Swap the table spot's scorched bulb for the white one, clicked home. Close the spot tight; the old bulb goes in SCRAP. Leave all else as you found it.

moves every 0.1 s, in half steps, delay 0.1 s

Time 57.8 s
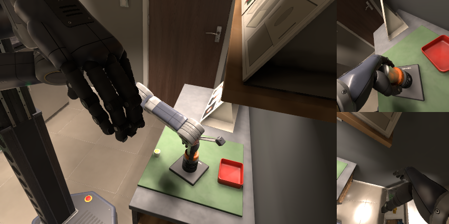C536 R478544310500600500585500447096t515488623i521606624m504606625r487607622l472604602e438552364 L532665405499600500459499409065t516494624i521413626m504413625r488414622l472411609e472621441

L496498499498608499500e457524588
L497498498500608500500
L497500498500608500500e453508585
L497500498500608500500
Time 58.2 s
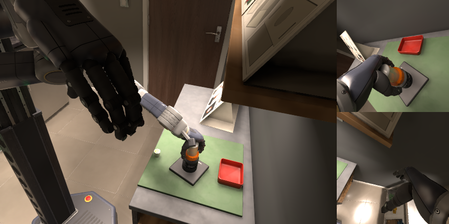C536 R478544310499600500585500447096t515488623i521606624m504606625r487607622l472604602e438552364 L532665405499600500405499468066t515494624i521413626m504413625r488412622l472410609e462625460

L497498500498608499500e470482581
L499496502498606499500
L499496502500600500500
L499498502500592500500
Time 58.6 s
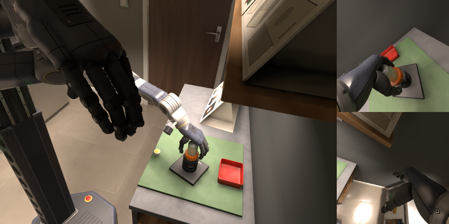C536 R478544310500600500585500447096t515488623i521606624m504606625r487607622l472604602e438552364 L532665404500600501411499546066t515494624i521413626m504413625r488412622l472410609e458619477

L500498503499586502500
L502498504499582502500
L502496501497582500500
L501496498497586500500
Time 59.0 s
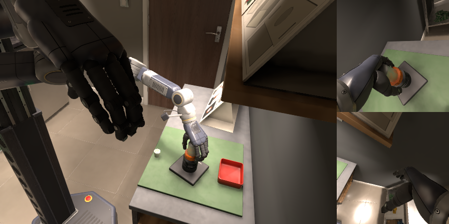C536 R478544310500600500585500447096t515488623i521606624m504606625r487607622l472604602e438552364 L532665405499600501449499586066t515494624i521413626m504413625r488412622l472410609e463610481

L501496498500592500500
L498496499500598500500e568468442
L497496498498604499500
L498496499498608499500t500494500i500504500m500505500r500505500l500504500
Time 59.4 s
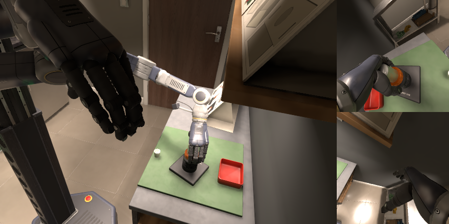C536 R478544310500600500585500447096t515488623i521606624m504606625r487607622l472604602e438552364 L532665405500600501527499596066t515494624i521413626m504413625r488412622l472410609e479603469

L497496498498610499500
L497496498498584499500t500495500i500504500m500505500l500504500e552458398
L497496498500538500500t500496500i500504500m500504500r500504500l500504500
Lt499499500i500501500m500501500r500506500l500505500
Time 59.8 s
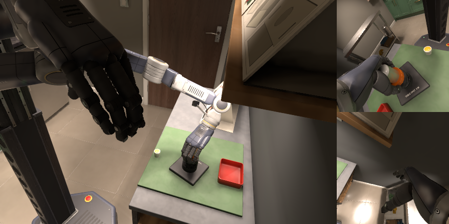C536 R478544309500600500585500447096t515488623i521606624m504606625r487607622l472604602e438552364 L533665405500600500575501566056t516489624i521418626m504419625r488417622l472416609e489595452

Lt499492500i500503500m500501500
L496498502501472498500t500483498i500507499m500503499
L497498500503430500500t501478497i499510499m500505499
L494498501500402500500t502480497e443540602
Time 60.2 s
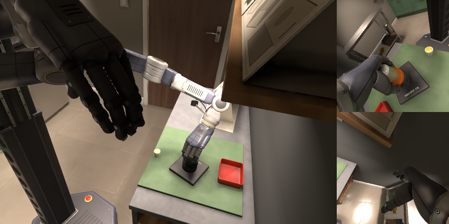C536 R478544310499600500585500447096t515488623i521606624m504606625r487607622l472604602e438552364 L533665405500600501557499582052t515486624i521419625m504419625r488422622l472420609e485598460

L494498501500392500500t503480497i499512499m500508499r500503500l500503500
L496498499500394500500t502483498i500511499m500507499
L496498499500400500500t503486498i500509499e438528563
L494498498500406500500t502489499i499508500m501504500e441534540
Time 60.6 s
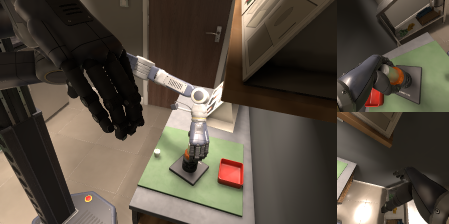C536 R478544310499600500585500447096t515488623i521606624m504606625r487607622l472604602e438552364 L532665405499600500483500598052t515486624i521419625m503419625r488425622l472423609e471606478

L494498498500410500500t502490499i499506500e437558509
L496498499501412498500t503492499e445560490
L496500499503410500500
L497498498502410501500t503492499
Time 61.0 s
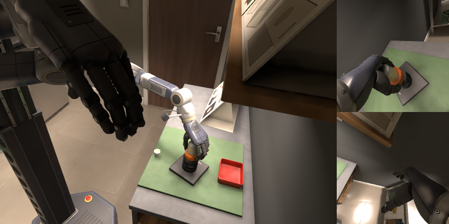C536 R478544310499600500585500447096t515488623i521606624m504606625r487607622l472604602e438552364 L532665405500600500425500566053t515487624i521418626m504419626r488425622l472423609e458618478

L497498498502406501500
L496500499503400500500m500504499
L496498499503394500500e514530424
L496498499503390500500
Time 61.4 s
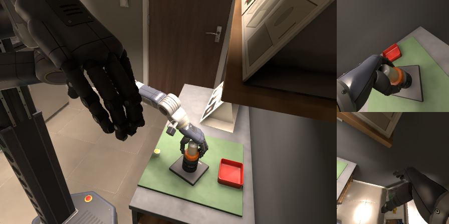C536 R478544310500600500585500447096t515488623i521606624m504606625r487607622l472604602e438552364 L532664405500600499400500498053t516487624i521418626m504419625r488425622l472423609e456627465

L497500500504390501500e555496416
L497500500503390502500
L497498500503390502500t501490499
L496498499504390501500e557466408
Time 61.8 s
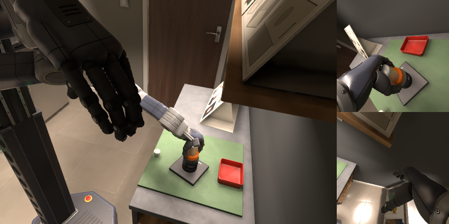C536 R478544310500600500585500447096t515488623i521606624m504606625r487607622l472604602e438552364 L532665405500600498434499425053t516488624i521419626m504420625r488425622l472423609e467625447

L496498499504396501500
L496498499502408501500
L496498499500418503500e540452440
L496498499500438503500e542450466
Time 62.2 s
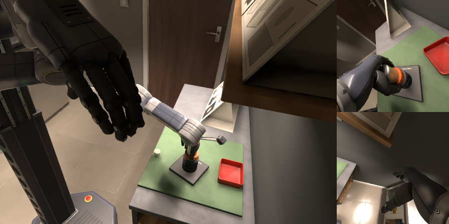C536 R478544310500600500585500447096t515488623i521606624m504606625r487607622l472604602e438552364 L533665405501600499491499400053t515487624i521419626m504420625r488425622l472423609e473620434

L496498499502470501500
hold
hold
hold
hold
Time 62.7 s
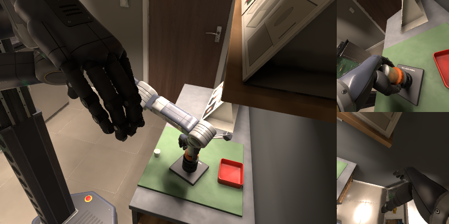C536 R478544310500600500585500447096t515488623i521606624m504606625r487607622l472604602e438552364 L532665405500600500511500401053t516487624i521419626m504420625r488425622l472423609e479614430

Lt501492500i500504500m500503500
L496498499500502500500t500497500i500502500m500501500
L497498500500504500500t500501500i500499500m500499500r500499500l500499500
L497498500500510500500t500502500i500498500m500498500r500497500l500497500
L497498500500546500500t500503500i500497500m500497500r500496500l500496500
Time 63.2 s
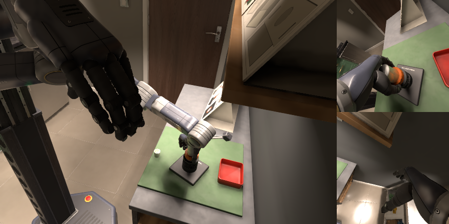C536 R478544310500600500585500447096t515488623i521606624m504606625r487607622l472604602e438552364 L532664405500600500509500400055t516489624i521418626m503419625r488425622l472422609e478614430

L497498500500586500500t500504500i500496500m500496500r500495500l500495500e478528567
L496498502500606500500t499505500m500495500r500489500l500491500
L496498502500610500500l500492500e466524592
L496498499500608500500
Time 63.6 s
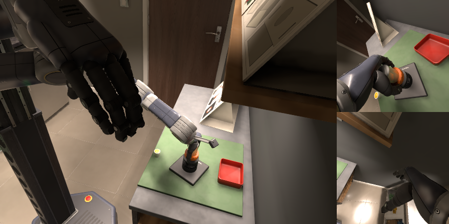C536 R478544310500600500585500447096t515488623i521606624m504606625r487607622l472604602e438552364 L533664405500600500447500415064t516493624i521414626m503414625r488415622l472412610e474619443

L496498499500608500500e457510594
L497498498500608500500
L498498499500608500500e462488590
L497498500497608500500
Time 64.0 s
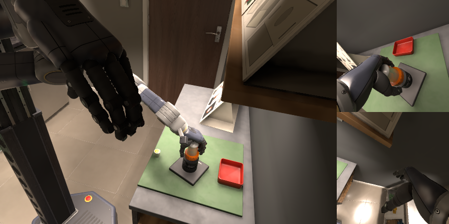C536 R478544310500600500585500447096t515488623i521606624m504606625r487607622l472604602e438552364 L532665404499600501400500491066t515494624i521413626m503413625r488412622l472411609e463621468

L499498502497606500500t500499500e491452579
L499498502498598499500
L499498502500586500500
L502496501499580502500
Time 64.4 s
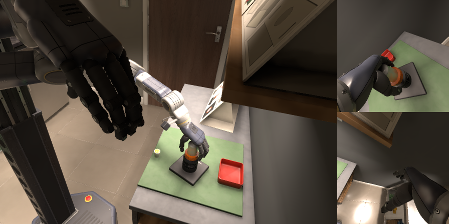C536 R478544310500600500585500447096t515488623i521606624m504606625r487607622l472604602e438552364 L532665405500600501416499554065t515494624i521413626m503413625r488412622l472411609e462613480

L503496502499576502500
L502496501498574499500
L500496500498578499500t500495500i500505500m501505500r500507500l501506500
L498496499500584500500i500509500r500510500l501510500
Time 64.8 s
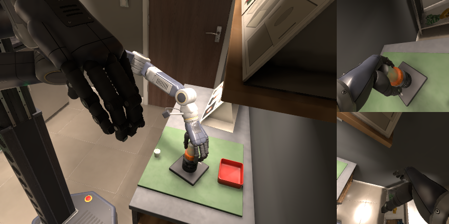C536 R478544310500600500585500447096t515488623i521606624m504606625r487607622l472604602e438552364 L532665405500600501459499591065t515493624i521413626m504413625r488412622l472411609e468604483

L500494497498584499500t500495500m500505500r500504500l500503499
L500494497497552500500t500496500i500498500m500505500r500504500l499503500
Lt499501500m500505500
Lt499491499i500505499m500501499r500504500l500504500
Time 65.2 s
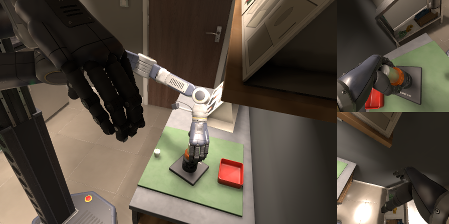C536 R479544310499600500585500447096t515488623i521606624m504606625r487607622l472604602e438552364 L533664405499600500505500600056t516489625i521417626m504419626r488420622l472419609e475602475

L494498501501492498500t500481498i500512499m500503499
L497500500501462498500t501473496i499516498m500506499e482500526
L497498500501430498500i499514498m500507498
L496498499500416500500t502474495i499516498m500510498r500503500l500502500e457518535
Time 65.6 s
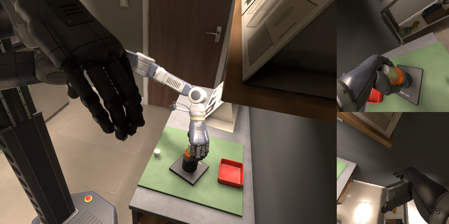C536 R478544310500600500585500447096t515488623i521606624m504606625r487607622l472604602e438552364 L532665405500600500485500599052t515486625i521419626m504419625r488423622l472422609e473602478

L497498498500418500500e451546510
L498498499500418500500t503475495e457554494
L498498499500416500500
L498496499500416500500
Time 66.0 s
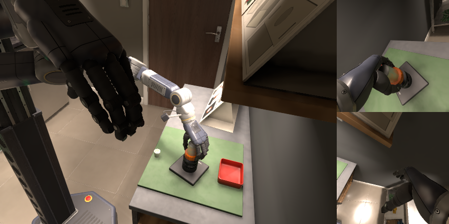C536 R478544310499600500585500447096t515488623i521606624m504606625r487607622l472604602e438552364 L532664405500600500425500566051t516486625i521419626m504419625r488426622l472424609e462612481

L498496499500412500500t502476496
L498496499502402501500
L497496500503394500500t502478496i499514498m501508499
L497496500503390500500t502479496i499513498e531522415
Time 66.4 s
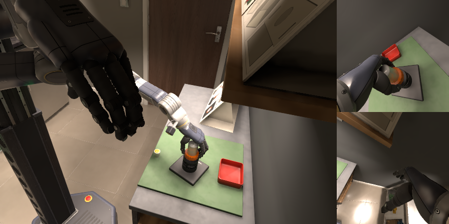C536 R478544310499600500585500447096t515488623i521606624m504606625r487607622l472604602e438552364 L532664405499600499400499501052t516486625i521419626m504419625r488426622l472424609e459623468

L497494500503390500500t502480496
L497494500503390500500t502481497i499512499e554490408
L496494502502390501500m500507499
L496494502502390501500e554470405
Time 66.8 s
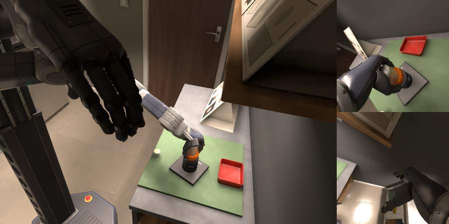C536 R478544310500600500585500447096t515488623i521606624m504606625r487607622l472604602e438552364 L532664405500600499432499427052t517487625i521420626m504420626r488426622l472424609e469623449

L497494500502394501500
L496494499502408501500t500481497e539462424
L494498498500420500500i500511498e540454445
L496498499500436500500t500482497e543446471
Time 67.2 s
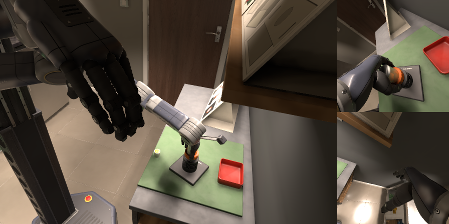C536 R478544310500600500585500447096t515488623i521606624m504606625r487607622l472604602e438552364 L532663405500600500496500400052t517487625i521420626m504420626r488426622l472424609e478615434

L497496500500466500500t500481497
Lt500479496i499512498m500507498
L496498502500500500500
hold
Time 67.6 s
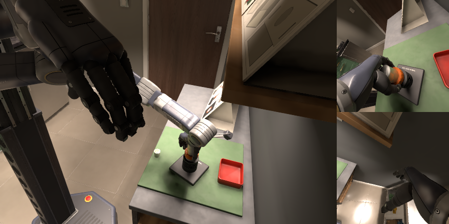C536 R478544310500600500585500447096t515488623i521606624m504606625r487607622l472604602e438552364 L532663405500600500512500401052t516486624i521419625m504420625r488426622l472424609e481611433

L497498500t501479497i500513499
Lt501481497i500511499
L497500500t500492500i500505500m500503500
L497502500500502500500t500501500i499500500m500499500r500499500l500499500
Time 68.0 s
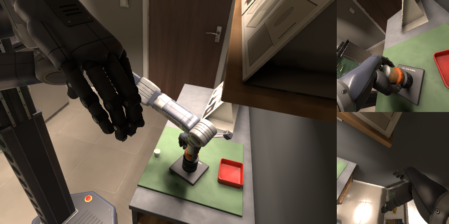C536 R478544310500600500585500447096t515488623i521606624m504606625r487607622l472604602e438552364 L532663405500600500511500401052t516487624i521419625m504420625r488426622l472424609e481611433

L497502500500504500500t500502500i500498500m500498500r500498500l500498500
Lt500502500i500497500m500497500r500496500l500496500
L496498499501502498500t500503500i500496500m500496500r500495500l500495500
L496498499501504498500t500508500i500493500m500493500r500486500l500487499
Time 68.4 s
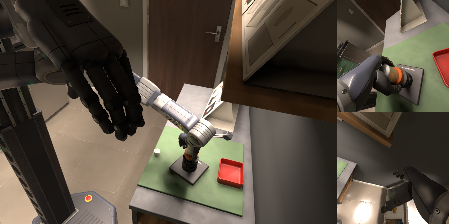C536 R478544310500600500585500447096t515488623i521606624m504606625r487607622l472604602e438552364 L532664405500600500509500400059t516490625i521416625m503416625r488422622l472420609e481611433

L497496500495512496500t499506500i500495500
L498494503489524491500e491514541
L495490506482544484500
L494488508477560477500
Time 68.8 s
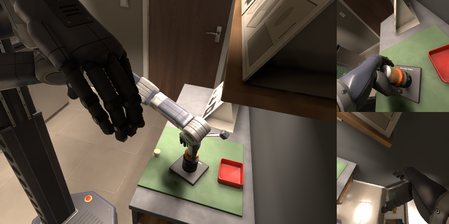C536 R478544310499600500585500447096t515488623i521606624m504606625r487607622l472604602e438552364 L533663405506600492489493401070t515496625i521411625m503411625r488410622l472409608e478615442

L494488508473570473500e441540604
L495486506471574472500e427536606
L495486506471576472500e411534598
L496486505469576471500e401528587
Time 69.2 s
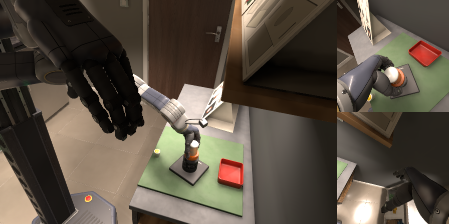C536 R478544310499600500585500447096t515488623i521606624m504606625r487607622l472604602e438552364 L532661406514594469443482420070t515496625i521411625m503411625r488410622l472409608e467622460

L498486506469576471500e403516579
L498486506469576471500t500499500i500502500m501502500l500502501e419496574
L501486506473566473500t500491500i500505500m501505500r500509500l500508501
L502488507478554480500t500490500r500510500l500507501
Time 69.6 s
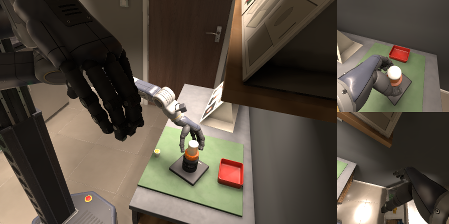C536 R478544310500600500585500447096t515488623i521606624m504606625r487607622l472604602e438552364 L532658405507582443406486469068t515495625i521412625m504412625r488410622l472410609e447625478

L502492507481548482500t500496500i500505500m500505500r500504499
L504494508482542484500t500497500i500505500m500505500r500503499l500502500e511458541
L504494508485534486500t500501500i500501500m499500500r500502500
L503494505489522491500t500492500i500503500m500501500r500505500l500504500
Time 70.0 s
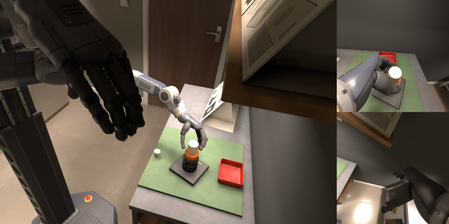C536 R478544310499600500585500447096t515488623i521606624m504606625r487607622l472604602e438552364 L532656406494572431400498507054t515488625i521419625m504418625r488419621l472417610e445615490

Lt500498500i500503500m500504500r500503500l500502500e508490503
L497496500t500496500i500505500m500505500r500505500l500504500
L496498499501500498500t500496500i500505500m500505500r500505500l500504500
L497498500501502498500i500505500m500505500r500505500
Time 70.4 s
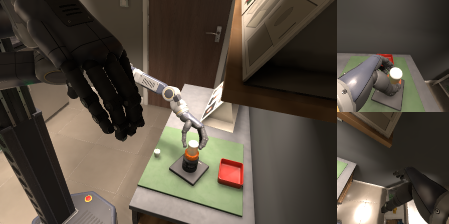C536 R478544310500600500585500447096t515488623i521606624m504606625r487607622l472604602e438552364 L532655406492571430401500511045t515483625i521423625m504422625r488425621l472422609e446614490

Lt500496500i500505500m500505500r500505500l500504500
Lt500496500i500505500m500505500r500505500l500504500
Lt500495500i500501500m500505500r500505500l500504500
Lt500500499m500505500r500505500l500504500
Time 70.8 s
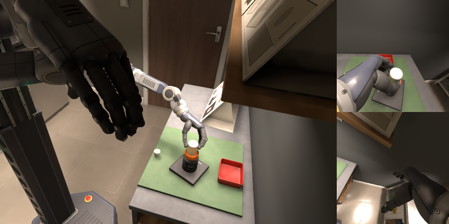C536 R478544310499600500585500447096t515488623i521606624m504606625r487607622l472604602e438552364 L532655407492571430401500512037t515479625i521427626m504428626r488431621l472427609e446614490

L496496499t500494498i500505499m500502499r500503500l500505500
L496492499t501483496i499511498m500504498
L496488499t502478495i499512498m500505498
L497486500m500506498
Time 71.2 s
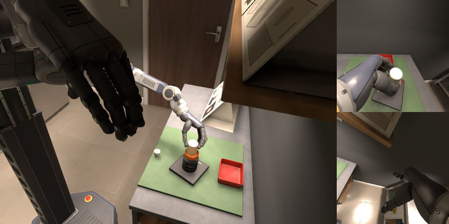C536 R478544310499600500585500447096t515488623i521606624m504606625r487607622l472604602e438552364 L532654406492571430401500512035t515478624i521428625m504429625r488434621l472431609e446614491

L498488499i500513497
L498492499t502480495i500514497m500507498
L497494498
L496494499t502479495
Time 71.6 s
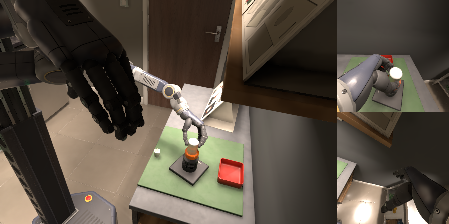C536 R478544310500600500585500447096t515488623i521606624m504606625r487607622l472604602e438552364 L532653406492571430401500511034t515477624i521427626m503429625r488434621l472432609e446613491

L497482500t502478494m501507498
L497464500i499515497
L496450499t502477494m501508498
L497444500i499515496e513474515
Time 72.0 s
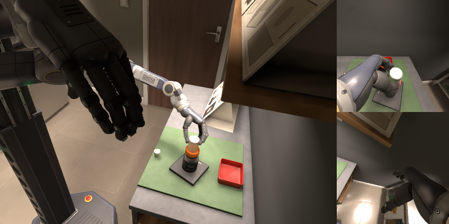C536 R478544310500600500585500447096t515488623i521606624m504606625r487607622l472604602e438552364 L532646407492571430401500512034t515477624i521427626m504428625r488434621l472432610e447611493

L497452500t502476493i500516496e515474514
L497466498t503474492i500517495m500509497
L497478498t503473492
hold
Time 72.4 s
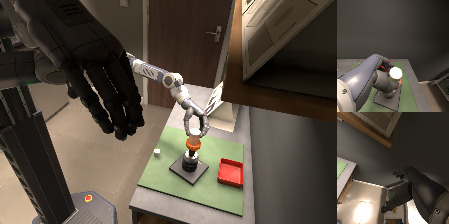C536 R478544310500600500585500447096t515488623i521606624m504606625r487607622l472604602e438552364 L532639406492571430401500512034t515477624i522428625m504429625r488434621l472432609e449607495

hold
hold
L502500514500498500500
L508500535500496500500
L514502560503492500500
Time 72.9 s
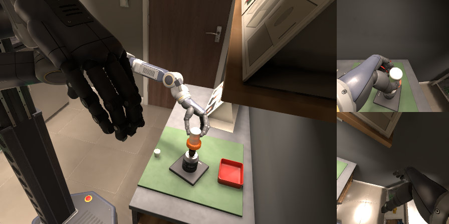C536 R478544310500600500585500447096t515488623i521606624m504606625r487607622l472604602e438552364 L533638408492571430401500511034t515477624i522428625m504429625r488434621l472432609e448607495

L520504579506490499500e480492515
L522506588506490499500e480490515
L522510586503490500500e483496509
L518522570503490500500
